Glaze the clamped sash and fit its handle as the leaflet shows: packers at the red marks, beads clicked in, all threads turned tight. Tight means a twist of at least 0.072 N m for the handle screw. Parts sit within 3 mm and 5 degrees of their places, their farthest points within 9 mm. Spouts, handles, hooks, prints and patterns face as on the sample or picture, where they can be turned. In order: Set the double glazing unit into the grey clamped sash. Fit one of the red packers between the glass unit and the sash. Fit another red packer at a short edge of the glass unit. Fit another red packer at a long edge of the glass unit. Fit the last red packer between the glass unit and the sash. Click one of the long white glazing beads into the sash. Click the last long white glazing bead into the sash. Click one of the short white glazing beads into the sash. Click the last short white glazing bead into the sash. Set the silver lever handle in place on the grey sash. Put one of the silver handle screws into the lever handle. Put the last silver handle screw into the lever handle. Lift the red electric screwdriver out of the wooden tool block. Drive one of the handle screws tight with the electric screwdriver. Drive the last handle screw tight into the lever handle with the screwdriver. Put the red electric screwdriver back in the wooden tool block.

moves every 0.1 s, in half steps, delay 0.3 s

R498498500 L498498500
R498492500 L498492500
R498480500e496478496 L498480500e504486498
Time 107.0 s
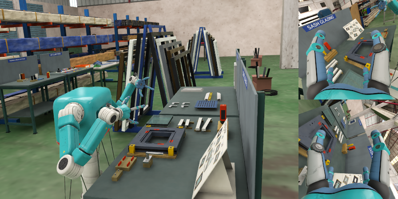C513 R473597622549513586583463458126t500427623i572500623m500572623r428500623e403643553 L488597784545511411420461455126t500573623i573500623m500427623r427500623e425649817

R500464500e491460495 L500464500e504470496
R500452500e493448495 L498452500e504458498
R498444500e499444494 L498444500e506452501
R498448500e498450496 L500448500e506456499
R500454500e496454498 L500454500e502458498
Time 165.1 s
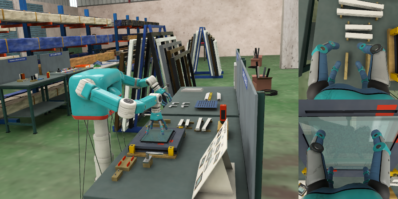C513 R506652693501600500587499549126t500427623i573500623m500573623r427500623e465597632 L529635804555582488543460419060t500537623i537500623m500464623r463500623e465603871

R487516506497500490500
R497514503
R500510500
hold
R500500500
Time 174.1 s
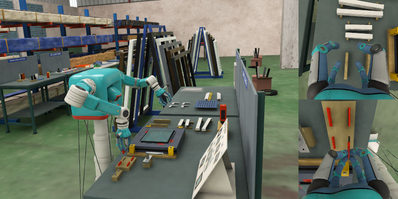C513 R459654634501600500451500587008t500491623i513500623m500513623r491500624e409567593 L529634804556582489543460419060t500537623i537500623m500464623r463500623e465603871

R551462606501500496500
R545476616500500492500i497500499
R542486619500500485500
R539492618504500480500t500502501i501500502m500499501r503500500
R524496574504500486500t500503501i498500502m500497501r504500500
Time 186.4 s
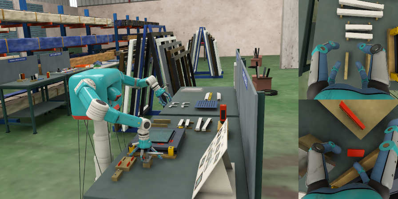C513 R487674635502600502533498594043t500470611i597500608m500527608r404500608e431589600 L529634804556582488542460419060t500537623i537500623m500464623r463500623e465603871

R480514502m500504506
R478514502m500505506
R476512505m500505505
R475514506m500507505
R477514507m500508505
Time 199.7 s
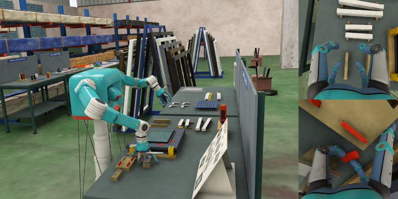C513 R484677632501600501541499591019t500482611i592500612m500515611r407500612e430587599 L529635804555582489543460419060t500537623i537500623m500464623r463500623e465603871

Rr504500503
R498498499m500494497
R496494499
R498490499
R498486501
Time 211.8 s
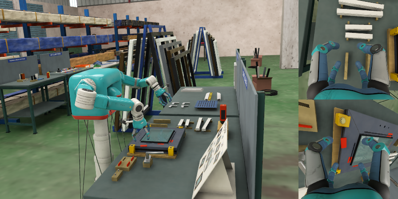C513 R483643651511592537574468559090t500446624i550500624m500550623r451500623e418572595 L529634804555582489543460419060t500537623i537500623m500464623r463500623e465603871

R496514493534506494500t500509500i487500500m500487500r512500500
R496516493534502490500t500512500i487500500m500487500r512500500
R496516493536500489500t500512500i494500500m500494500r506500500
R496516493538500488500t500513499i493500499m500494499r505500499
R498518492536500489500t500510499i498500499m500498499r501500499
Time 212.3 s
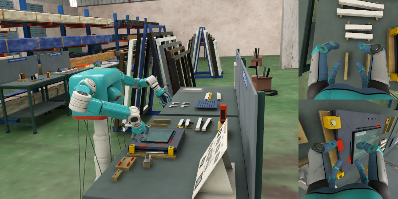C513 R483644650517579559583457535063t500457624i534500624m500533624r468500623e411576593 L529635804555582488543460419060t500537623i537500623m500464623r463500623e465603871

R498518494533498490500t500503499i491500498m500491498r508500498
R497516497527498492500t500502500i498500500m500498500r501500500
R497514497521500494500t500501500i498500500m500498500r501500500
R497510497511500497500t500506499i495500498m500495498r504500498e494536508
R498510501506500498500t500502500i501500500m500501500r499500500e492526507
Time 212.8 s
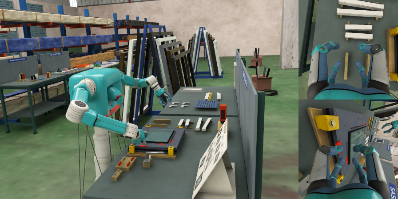C513 R483649648523552582578439516034t500474623i523500623m500522623r478500623e407589594 L529634804555582488543460419060t500537623i537500623m500464623r463500623e465603871

R499510502t500502499i496500499m500496499r504500499e495520506
R498510501t500501501i503500502m500504502r497500502e495518506
R498510501t500502500i498500500m500499500r501500500e495518506
R498510501t500505499i494500498m500495498r505500498e497516505
R500508500t500500501i502500500m500502500r498500500e497516505
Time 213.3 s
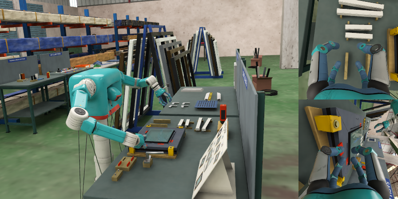C513 R483653648525542588576435509028t500477622i519500622m500519622r481500622e405598596 L529634804555582489543460419060t500537623i537500623m500464623r463500623e465603871

R500510500t500499501r497500501e497514505
R498510501e499512504
R498508501t500499500m500503501e499510504
R498508501
R498506501
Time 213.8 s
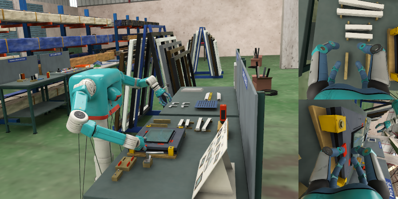C513 R483656648525542588576435509026t500479623i519500622m500519622r481500622e405602597 L529635804555582489543460419060t500537623i537500623m500464623r463500623e465603871

R500504500
R500502500
hold
hold
hold
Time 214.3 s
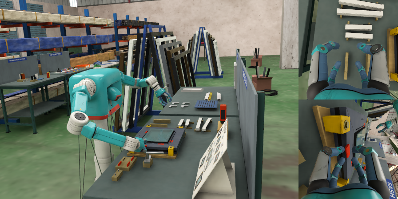C513 R483659648524542588576436509029t500478623i521500623m500521623r479500623e405604598 L529634804555582489543460419060t500537623i537500623m500464623r463500623e465603871

hold
R501500502
R501502504
R502504506499500502500
R502506508
R503504510
R501504510
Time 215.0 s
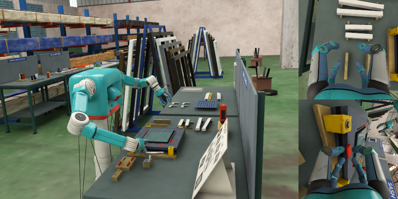C513 R483659648524542587576436510029t500478623i521500623m500521623r479500623e405605599 L529635804555582489543460419060t500537623i537500623m500464623r463500623e465603871

R500500508
R500498506
R502498506
R502498508
R500498506
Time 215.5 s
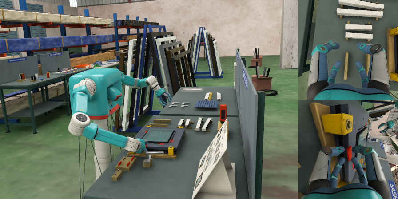C513 R484661651524542587577436510029t500478623i521500623m500521623r479500623e406606599 L529635804555582489543460419060t500537623i537500623m500464623r463500623e465603871

R499498504
R499498502
hold
R501496502
hold
hold
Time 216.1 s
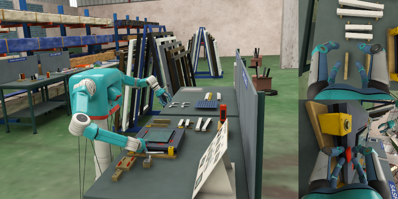C513 R484661652524542587577436510029t500478623i521500623m500521623r479500623e406606599 L529634804555582489543460419060t500537623i537500623m500464623r463500623e465603871

R499498502t500503500i498500500m500498500r501500500
Rt500505500i496500500m500495500r504500500
Rt500505500
Rt500505500i496500500m500495500r504500500
Rt500506499i496500500m500495500r505500500
R501496502500500500500t500506499i496500500m500495500r499500500
Rt500507499i496500500m500495500r499500500
Rt500501500i495500500m500499500
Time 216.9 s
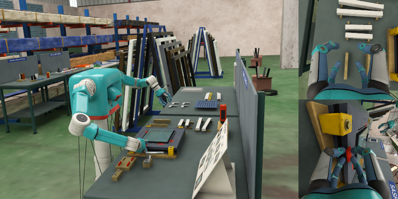C513 R484661652524543587577437510022t500482624i518500623m500517623r481500623e406606599 L529634804555582489543460419060t500537623i537500623m500464623r463500623e465603871

R499498504i495500500
Rt500502499i499500500m500498499r501500500
Rt500506498i495500497m500493497r506500498
Rt500507497i493500496m500491496r508500497
hold
hold
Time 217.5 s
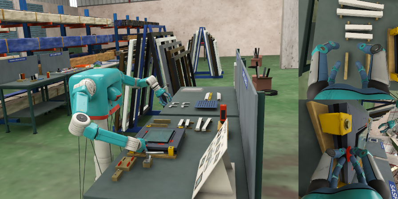C513 R484661652524543587577437510015t500485624i513500624m500513623r481500623e406606599 L529634804555582489543460419060t500537623i537500623m500464623r463500623e465603871

R501498504m500493497r502500499
hold
R501496504
hold
R499494504
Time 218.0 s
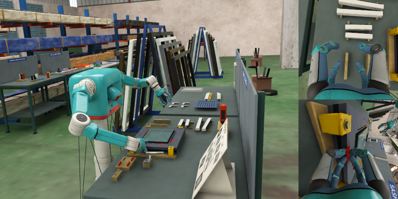C513 R484661652524543587577436510011t500486623i511500622m500511623r486500621e406606599 L529634804555582489543460419060t500537623i537500623m500464623r463500623e465603871

R499494504
R501494504
R501494502
R499492502
hold
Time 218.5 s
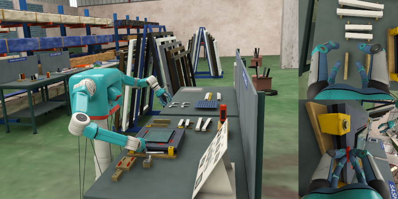C513 R484660652524543587577437510010t500487623i510500622m500510623r487500621e406606599 L529634804555582489543460419060t500537623i537500623m500464623r463500623e465603871

hold
hold
R501498502
hold
hold
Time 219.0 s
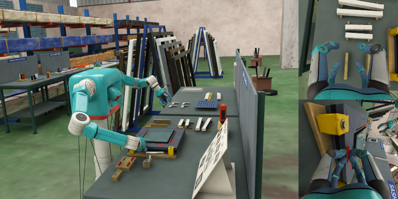C513 R484659652524543587577437510008t500488623i510500622m500510622r487500621e406605599 L529634804555582489543460419060t500537623i537500623m500464623r463500623e465603871

hold
R501496502
R501492502
R501488502
R499482502m499496498r503499499
R499478504
R500474506
R502472508i497499498
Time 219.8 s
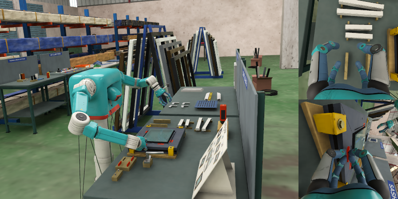C513 R484658652524543587577437510008t500488623i510500622m500510622r487500621e406605599 L529635804555582489543460419060t500537623i537500623m500464623r463500623e465603871

R503472510
R501474510
R500480506
R501488502
R501492502
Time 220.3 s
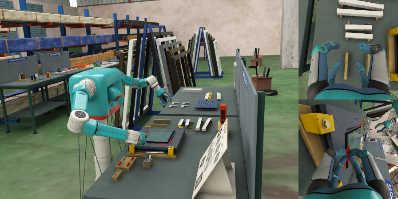C513 R485651654524543587577437510008t500488623i510500622m500510622r487500621e406602597 L529635804555582489543460419060t500537623i537500623m500464623r463500623e465603871

hold
hold
hold
R495498497494498495500e499490496
R490498495489494491500
R484498488482490482500
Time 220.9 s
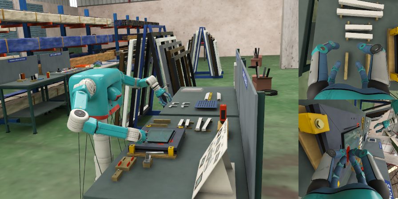C513 R485649655524543587577437510008t500488623i510500622m500510622r487500621e405600597 L529635804555582489543460419060t500537623i537500623m500464623r463500623e465603871

R476500482474484475500
R470500478466480469500
R470500476460476464500
R468500476458472465500
R467500474457470467500i497499498m499497498r503499498e481448491
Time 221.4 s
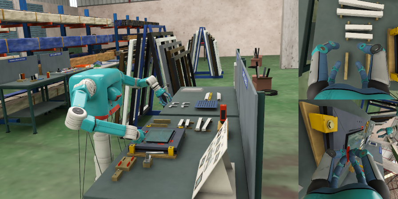C513 R482650652524551583567430524008t500488623i510500622m500510622r487500621e403596595 L529635804555582489543460419060t500537623i537500623m500464623r463500623e465603871

R465500475457468469500e481446493
R465500475458466471500e480450496
R467500474459464475500e487452498
R467500474460462477500e487454500
R468500476460460477500
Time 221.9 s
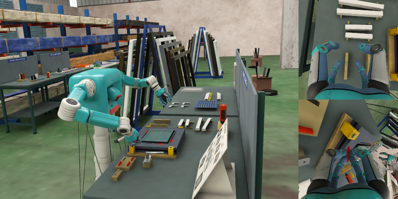C513 R473651645524572565532431565008t500488623i510500621m500510622r487500621e397583593 L529635804555582489543460419060t500537623i537500623m500464623r463500623e465603871

R468500476458460479500
R467500474459460483500
R469502472460458485500
R471502473461458489500
R472504477462462493500
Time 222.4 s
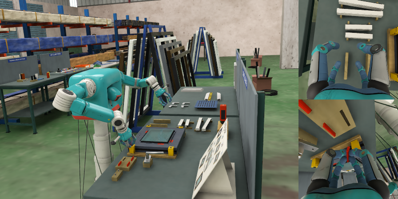C513 R465652638523588542491459591008t500488622i510500621m500510622r487500621e393571593 L529635804555582489543460419060t500537623i537500623m500464623r463500623e465603871

R476510482471470494500
R482518489480478496500
R488524495489486497500
R493530498494494500500
R496530499
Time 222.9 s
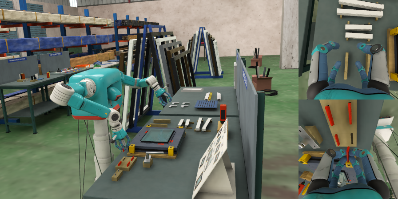C513 R457654631522596518456493589008t500488622i510500621m500510622r487500621e391565594 L529634804555582489543460419060t500537623i537500623m500464623r463500623e465603871

R498526501
R498516501
R500508500
R500502500
R500500500
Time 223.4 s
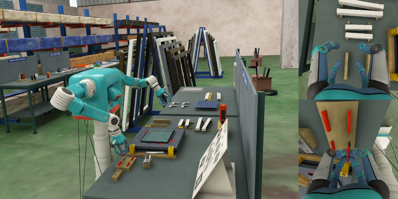C513 R456661631522597514450498586008t500488622i510500621m500510622r487500621e391571593 L529634804555582489543460419060t500537623i537500623m500464623r463500623e465603871

hold
hold
R498498501
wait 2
R501502502
R501506502498500501500
R501508502496500501500
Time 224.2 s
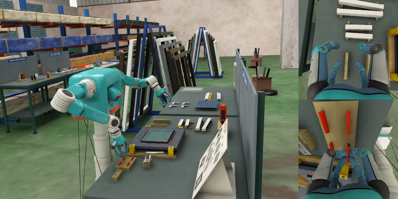C513 R456663631522597514450498587008t500488622i510500621m500510622r487500621e391572593 L529634804555582489543460419060t500537623i537500623m500464623r463500623e465603871

R501506502
hold
R500500500
hold
hold
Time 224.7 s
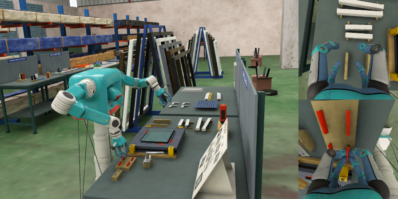C513 R456665631521597513450500587008t500488622i510500621m500510622r487500621e392575593 L529635804555582489543460419060t500537623i537500623m500464623r463500623e465603871

Ri497499499m499497499r503499499
hold
hold
R498500501498500501500
R498502501
R498504501
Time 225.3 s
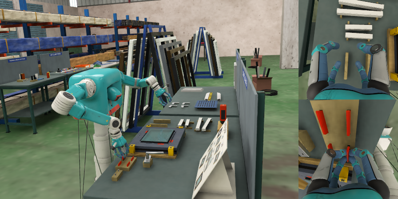C513 R456665631521597513450500587008t500488622i510500622m500510622r487500621e392576593 L529634804555582489543460419060t500537623i537500623m500464623r463500623e465603871

R499506498500502500500
R500506500
R498504501
hold
hold
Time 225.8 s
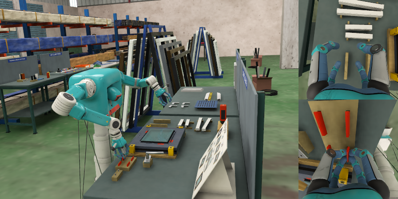C513 R456667631521597512450500587008t500488622i510500622m500510622r487500621e392577593 L529634804555582489543460419060t500537623i537500623m500464623r463500623e465603871

hold
Rt500502499i498499499m500498499r501499499
R500498500t500499500i500500499m500499500r500500501
Rt500498500i502500500m500502500r498500500
Rt500497500i503500500m500503500r497500500
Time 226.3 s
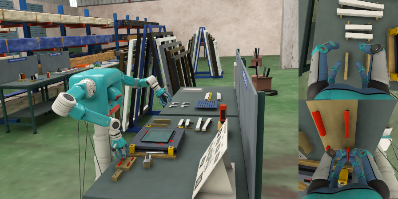C513 R456667631521597512451500587008t500488622i510500622m500510622r487500621e392578593 L529635804555582489543460419060t500537623i537500623m500464623r463500623e465603871

Rt500496500i504500501m500505500r496500500
Rt500496500i504500500r496500500
Rt500497500i505500501m500506500r497500501
Rt500498500i505500500m500505500
Rt500498500i504500501r499500501
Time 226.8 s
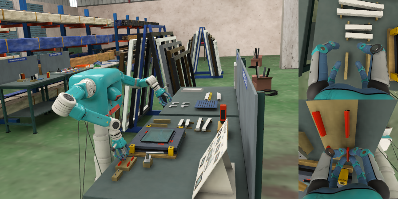C513 R456668631521597512451500587016t500484623i513500622m500513623r484500621e392578593 L529634804555582489543460419060t500537623i537500623m500464623r463500623e465603871

Ri503500501m500503501r499500502
Rr499500501
hold
Ri503500501
R498498501499500502500
R501498504496500507500
R502496508493500512500i503500501
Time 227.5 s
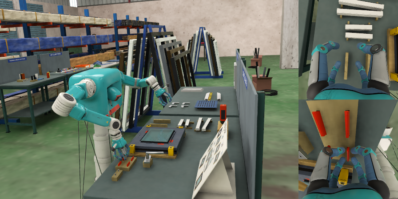C513 R456667631521597512451500587025t500480623i518500622m500519623r481500623e392578593 L529634804555582489543460419060t500537623i537500623m500464623r463500623e465603871

R504496507494500514500
R504496507492500515500i501500500
R502496508492500515500i499500500
R503496510492500515500
R502496508493500512500
